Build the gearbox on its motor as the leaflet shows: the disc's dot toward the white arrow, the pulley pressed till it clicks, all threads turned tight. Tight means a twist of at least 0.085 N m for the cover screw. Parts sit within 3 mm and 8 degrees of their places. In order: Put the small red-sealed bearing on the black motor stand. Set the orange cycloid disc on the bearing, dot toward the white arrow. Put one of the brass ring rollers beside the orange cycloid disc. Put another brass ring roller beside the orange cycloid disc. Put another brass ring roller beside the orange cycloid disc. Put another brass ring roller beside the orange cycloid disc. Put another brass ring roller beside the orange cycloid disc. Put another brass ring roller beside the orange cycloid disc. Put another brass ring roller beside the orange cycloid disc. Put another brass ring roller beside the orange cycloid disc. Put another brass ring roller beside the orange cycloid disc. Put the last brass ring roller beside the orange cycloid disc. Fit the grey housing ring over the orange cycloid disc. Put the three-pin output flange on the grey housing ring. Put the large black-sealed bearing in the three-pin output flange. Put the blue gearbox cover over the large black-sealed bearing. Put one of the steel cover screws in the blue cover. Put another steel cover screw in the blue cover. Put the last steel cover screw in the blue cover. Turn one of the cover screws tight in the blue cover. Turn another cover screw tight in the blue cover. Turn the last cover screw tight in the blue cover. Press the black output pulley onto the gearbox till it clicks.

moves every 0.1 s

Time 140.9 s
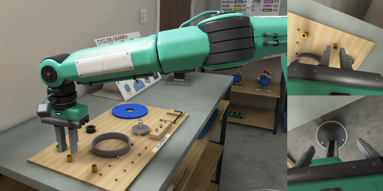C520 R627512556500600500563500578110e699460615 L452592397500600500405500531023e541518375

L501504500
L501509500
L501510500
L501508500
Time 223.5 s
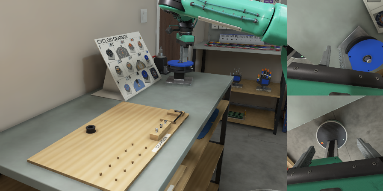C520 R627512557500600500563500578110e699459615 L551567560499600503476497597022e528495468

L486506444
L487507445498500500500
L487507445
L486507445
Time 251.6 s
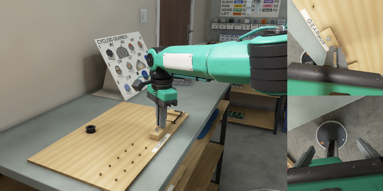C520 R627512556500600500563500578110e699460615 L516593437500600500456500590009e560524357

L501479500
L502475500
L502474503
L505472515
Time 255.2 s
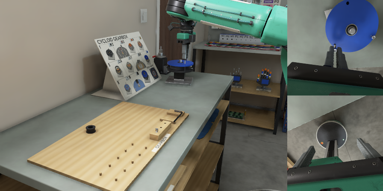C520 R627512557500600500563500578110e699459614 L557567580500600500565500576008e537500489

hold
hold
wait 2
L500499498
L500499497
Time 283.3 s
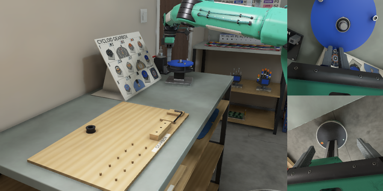C520 R627512557500600500563500578110e699459615 L538574599500600500494500400016e549507506

L501499498501442500500
L501498499501441500500
L500499498500441500500
L500499498500441500500
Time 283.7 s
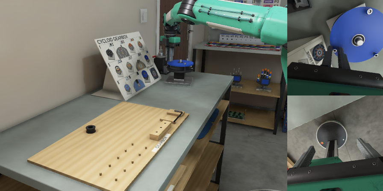C520 R627512557500600500563500578110e699459615 L538574599500600500573500432016e550504507

L500499499500445500500
L500499499500465500500
L501499498500491500484
L500499497500523500500
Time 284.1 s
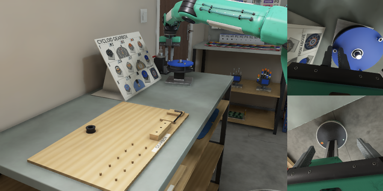C520 R627512557500600500563500578110e699459615 L538574599500600500597500477015e550503507

L500499498500547500500
L501499498500558500500
L501499498500559500500
L501499498500559500500
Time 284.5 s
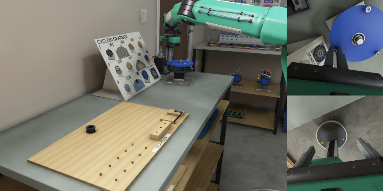C520 R627512557500600500563500578110e699459615 L538574599500600500552500415009e549506507

L501499498499558500500
L501499498499559500500
L501499498500559500500e501503502
L501499498500560500500
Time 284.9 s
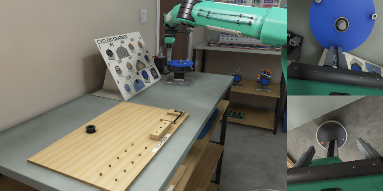C520 R627512557500600500563500578110e699459615 L538574599500600500468500405009e549507506

L501499498500560500500
L501499498499559499500
L501499498499559499500
L501499498500558500500
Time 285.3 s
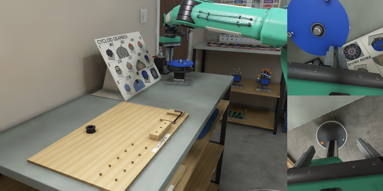C520 R627512557500600500563500578110e699459614 L538574599500600499406500466009e548509506

L501499498500559500500
L501499499500559499500
L501500499500558499500
L501500498500559500500
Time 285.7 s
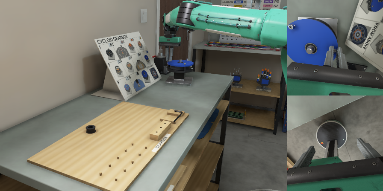C520 R627512557500600500563500578110e699459615 L537574599500600500413500550009e548511506

L501500498500560500500
L502500498499560499500
L502500498499559499500
L502500498499558500500
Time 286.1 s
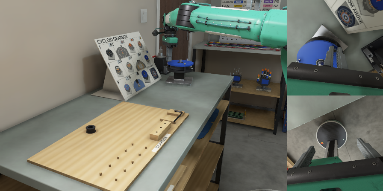C520 R627512557500600500563500578110e699459615 L537574599500600500485500599009e547512506

L502500498500559500500
L502500498499559499500
L502500498499559499500
L502500498499559500500
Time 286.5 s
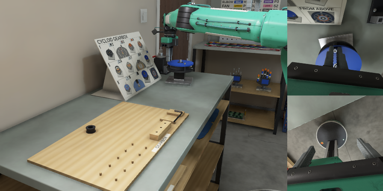C520 R627512557500600500563500578110e699459615 L537574599500600500566500575009e547514506

L502500498500556500500
L502500498500534499500
L502500497499513499500
hold
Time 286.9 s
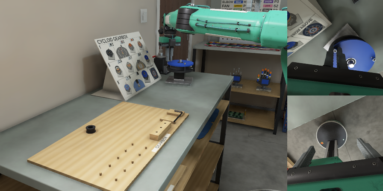C520 R627512557500600500563500578110e699459615 L537574599500600500595500530009e547514506

L502500498500500500500
hold
hold
L501499498500500500500
hold
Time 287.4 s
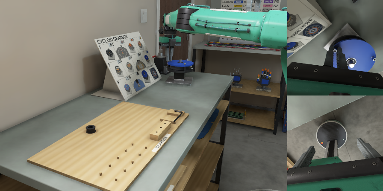C520 R627512557500600500563500578110e699459614 L537574599499600500596500529009e547514506

hold
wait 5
L501499498500496500510
L501499498500475500507
L501499498500452500500
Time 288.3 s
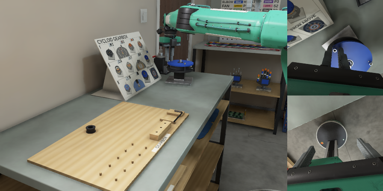C520 R627512557500600500563500578110e699459614 L538574599499600500585500553016e547514506

L501499498500442500500
L500499498501442500500
L500498498501442500500
L500498498501440500500
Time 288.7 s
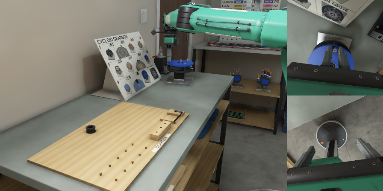C520 R627512557500600500563500578110e699459615 L538574599500600500513500599016e547514506

L500499498500441500500
L500499498500441500500
L500499498501440500500
L500499498501441500500
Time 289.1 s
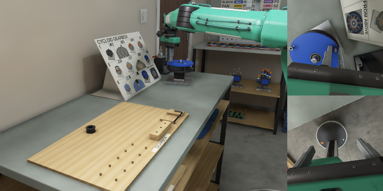C520 R627512557500600500563500578110e699459615 L538574599500600500431500573016e547513506

L500498498501441500500
L501498499500441501500
L501499499500442500500e504497503
L501499499501441500500
